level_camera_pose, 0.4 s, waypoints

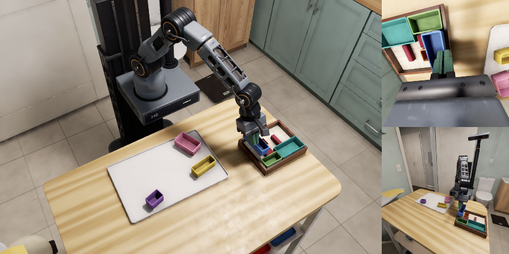R 232 967 746, 19 94 -28, -86 2 -52, 2. Base. Camera 1930, 0 77 64, 100 0 0
R558742436519594472414502448002 B500500500

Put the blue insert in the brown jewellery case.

R558743436520594472414503448000
